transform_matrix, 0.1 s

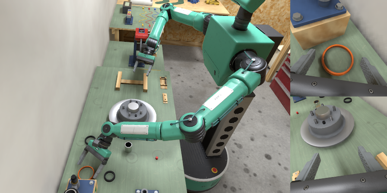R 527 -122 168, 39 72 -57, 88 -47 1, 80. L 836 443 34, 53 54 -65, 71 -70 0, 96. Base. Camera 716 949 942, -16 -73 -67, -99 14 8
right matrix: 0.263 0.883 0.390 0.527 0.510 -0.470 0.720 -0.122 0.819 0.009 -0.574 0.168; gripper: 0.080
left matrix: 0.455 0.713 0.533 0.836 0.462 -0.701 0.543 0.443 0.761 0.000 -0.648 0.034; gripper: 0.096
base: 0.000 0.000 0.000

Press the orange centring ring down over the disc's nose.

right matrix: 0.263 0.883 0.390 0.527 0.511 -0.470 0.720 -0.122 0.819 0.010 -0.574 0.168
left matrix: 0.455 0.712 0.535 0.840 0.463 -0.702 0.541 0.445 0.761 0.001 -0.649 0.020
